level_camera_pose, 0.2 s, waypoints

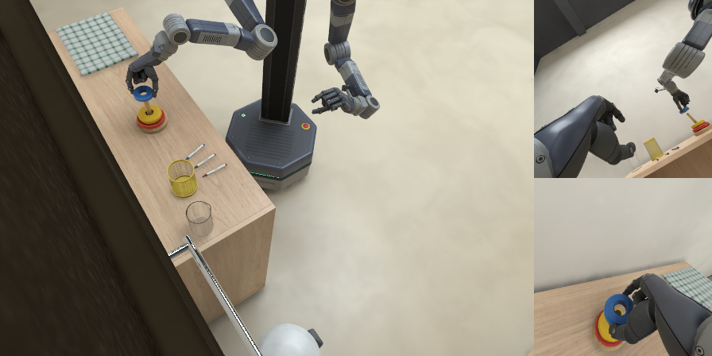R -360 907 887, -6 93 -37, -99 0 15, 36, tips 15 13 125, 15 82 125, 6 45 62, -10 43 56, -22 42 51. L 211 964 904, -91 18 -37, 17 98 6, 26, tips 15 -18 124, 15 -75 125, 7 -43 74, -10 -40 66, -22 -39 59. Camera 1914, 4 85 53, 100 -5 0
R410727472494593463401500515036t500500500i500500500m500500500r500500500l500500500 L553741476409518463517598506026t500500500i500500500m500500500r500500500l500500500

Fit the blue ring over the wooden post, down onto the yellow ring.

R410729472494593463401500515021t502523496i502478497m500499501r500499500
